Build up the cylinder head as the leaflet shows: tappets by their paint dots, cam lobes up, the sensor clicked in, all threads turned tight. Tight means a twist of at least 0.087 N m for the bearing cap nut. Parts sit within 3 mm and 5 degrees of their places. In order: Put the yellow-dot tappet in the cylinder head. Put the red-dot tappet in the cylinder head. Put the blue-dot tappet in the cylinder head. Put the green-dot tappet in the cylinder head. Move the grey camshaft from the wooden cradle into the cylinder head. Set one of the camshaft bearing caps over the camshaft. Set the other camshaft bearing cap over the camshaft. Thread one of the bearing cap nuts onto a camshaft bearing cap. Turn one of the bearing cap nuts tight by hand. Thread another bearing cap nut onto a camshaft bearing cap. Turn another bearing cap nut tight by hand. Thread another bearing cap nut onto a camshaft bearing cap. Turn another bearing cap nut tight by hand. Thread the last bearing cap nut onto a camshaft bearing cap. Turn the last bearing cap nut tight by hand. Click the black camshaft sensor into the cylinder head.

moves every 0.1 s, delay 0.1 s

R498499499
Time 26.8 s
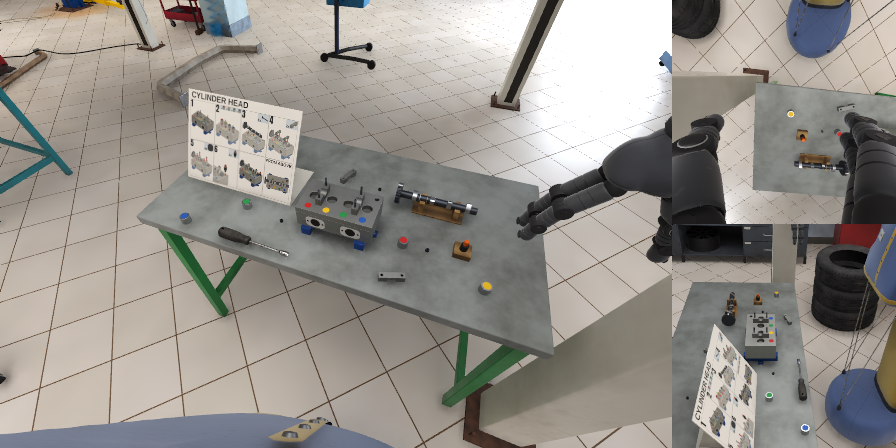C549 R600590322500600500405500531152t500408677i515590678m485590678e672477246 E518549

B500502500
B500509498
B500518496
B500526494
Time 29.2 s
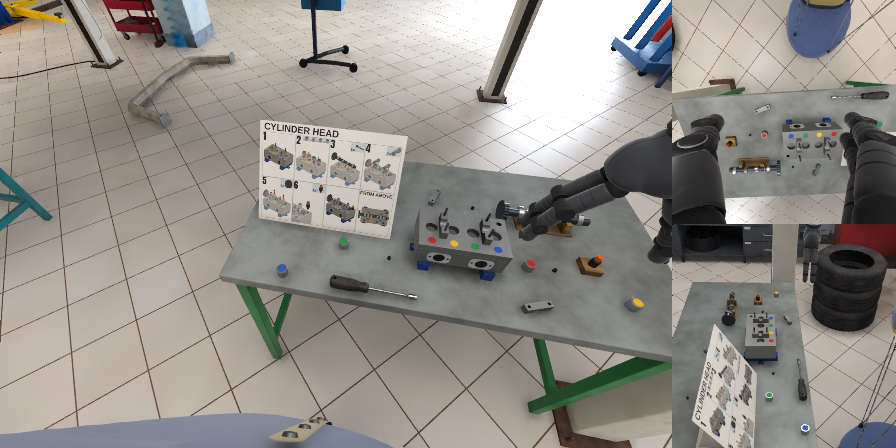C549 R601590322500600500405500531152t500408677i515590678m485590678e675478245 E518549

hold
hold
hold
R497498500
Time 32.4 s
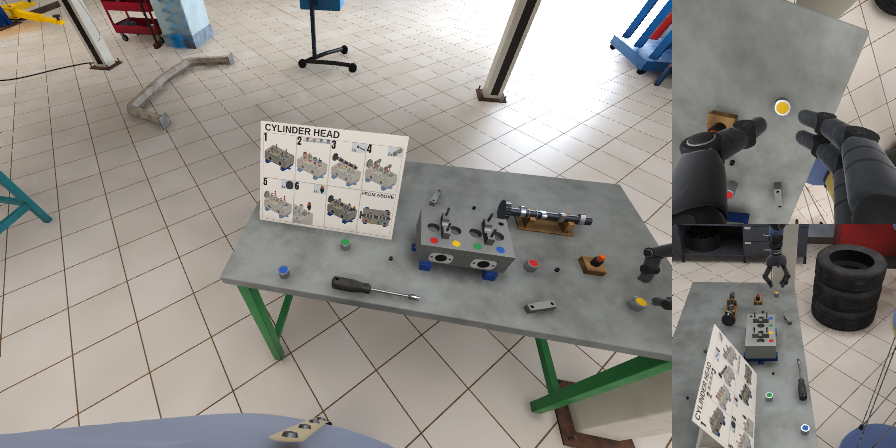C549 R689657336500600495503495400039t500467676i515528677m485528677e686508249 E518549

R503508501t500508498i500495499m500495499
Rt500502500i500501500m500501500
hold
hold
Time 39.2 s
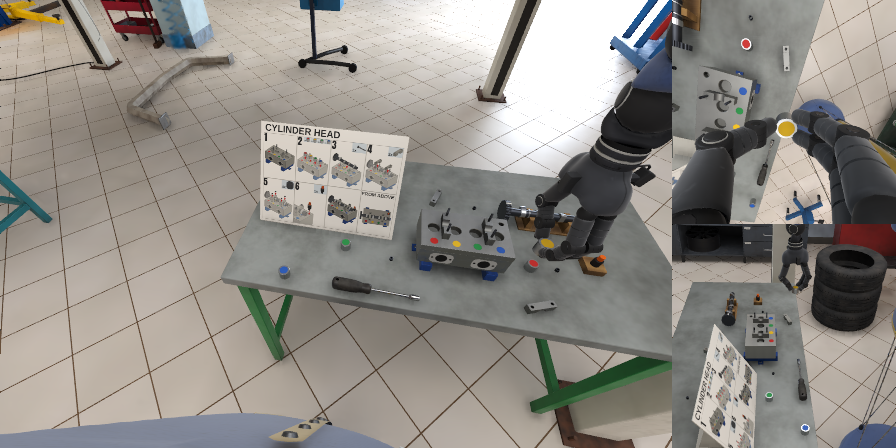C549 R598610337501600496503496400019t500480676i515519678m485522678e674497271 E518549

R448489504e485511537
R452490503500499501500e485512535
R458491501e487512530
R463492499e488511526
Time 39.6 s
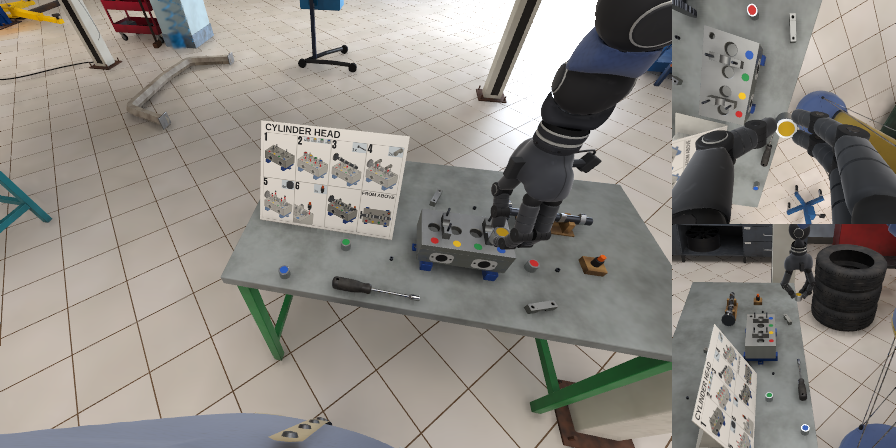C549 R577605339500600496504496400019t500480676i515519678m485522678e666499288 E518549

R468493498e489510522
R472493498e490509519
R477494498e492508515
R482495498e494507511
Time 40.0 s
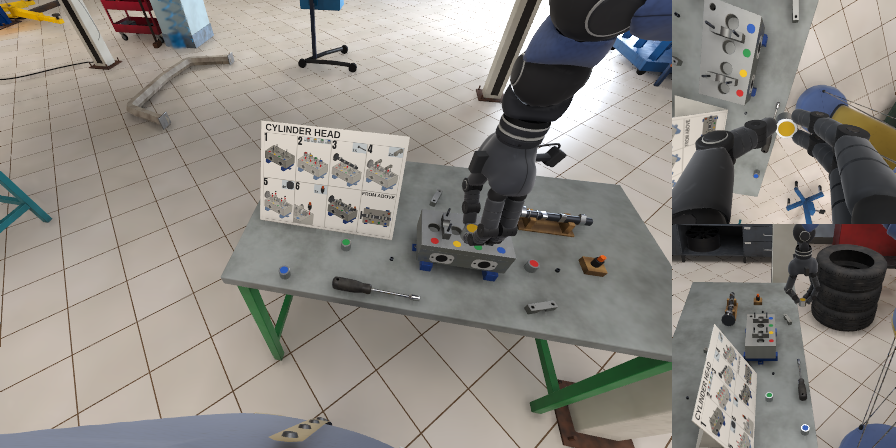C549 R563602339500600496504496400019t500480676i515519678m485522678e660503299 E518549

R487497498e497506507
R492498498e500505503
hold
hold
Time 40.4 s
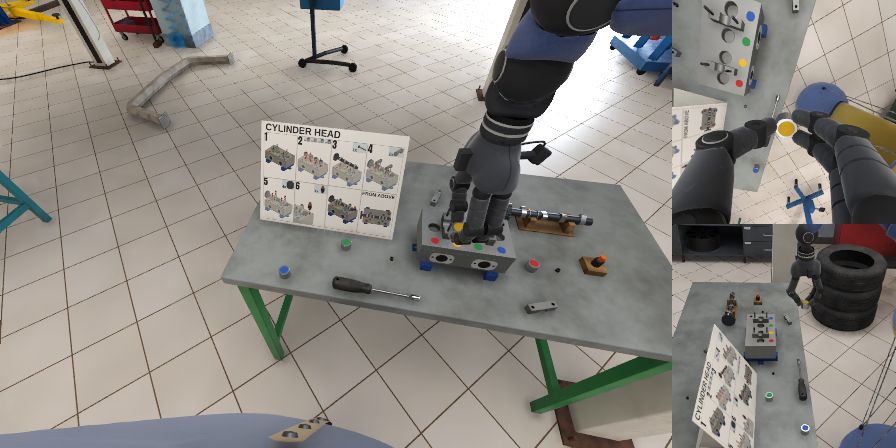C549 R558601338500600496504496400019t500480676i515519678m485522678e657504303 E518549

hold
hold
hold
R498499499
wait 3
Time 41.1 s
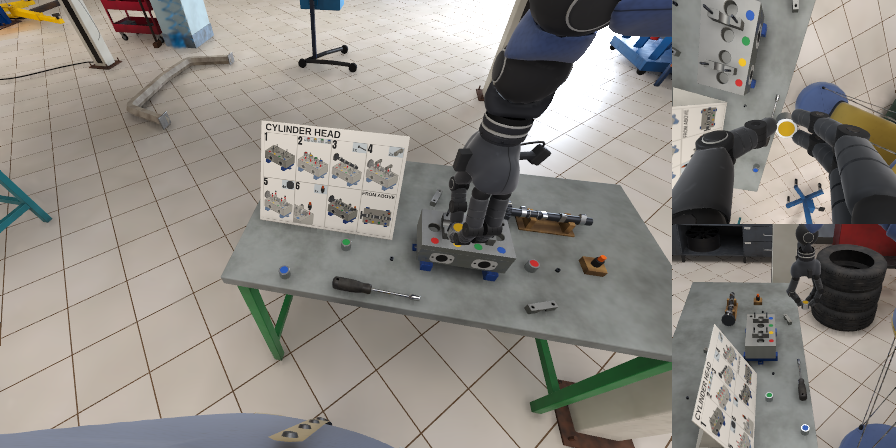C549 R558601338500600496504496400019t500480676i515519678m485522678e657504303 E518549

B500501500
R500499499
R500499499 B500502499
R501499498 B500504499
R502498498 B500505499
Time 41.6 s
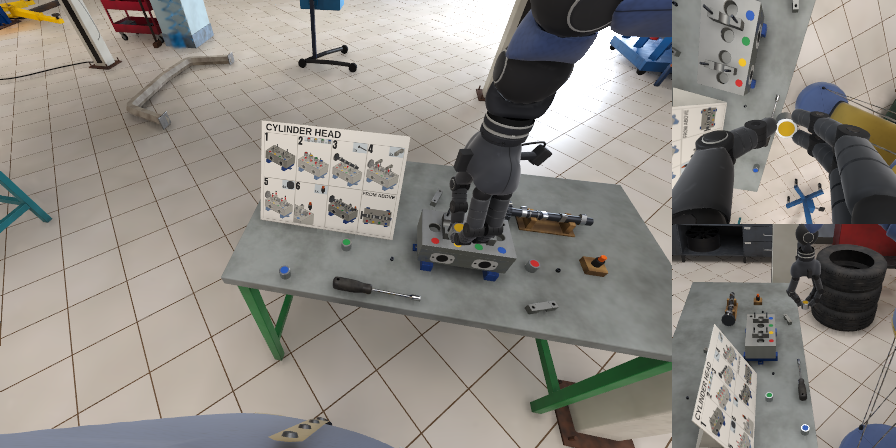C549 R558601338500600496504496400019t500480676i515519678m485522678e657504303 E518549

R502498498 B500505499
R503499498 B500506499
R504499497500499500500 B500507499
R505499497 B500508499
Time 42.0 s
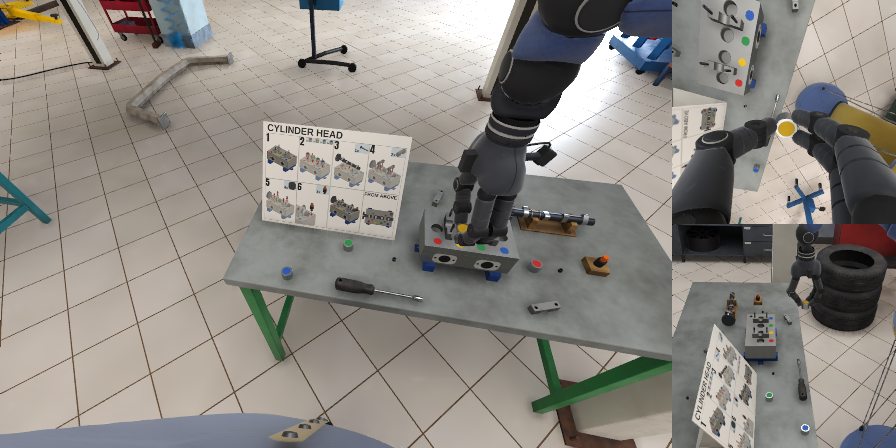C549 R560601338500600496504496400019t500480676i515519678m485522678e658504301 E518549

R505498497 B500508498
R506498498 B501509498
R507499497 B501510498
R507499497 B500511497
